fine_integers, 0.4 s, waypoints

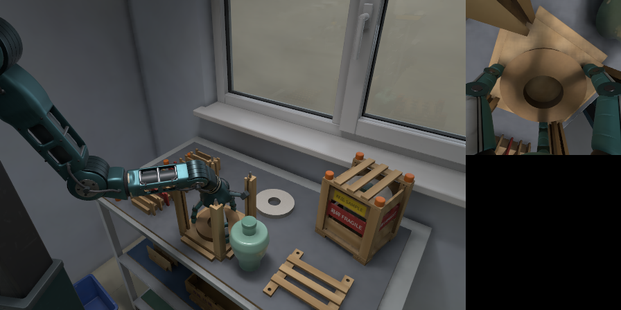R 282 -369 56, 0 0 -100, -87 50 0, 143, tips 0 -80 153, 69 40 153, -69 40 153. Base. Camera -435 -560 775, 83 15 -53, 16 -99 -4
28187,-36936,5593,15711,-27189,-21,14305,0,-7954,15304,6948,4012,15272,-6903,3985,15294,0,0,0

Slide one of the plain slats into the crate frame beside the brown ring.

28195,-36948,6383,15578,-27251,48,14780,0,-8373,15301,7217,4193,15272,-7187,4176,15293,52,0,-3
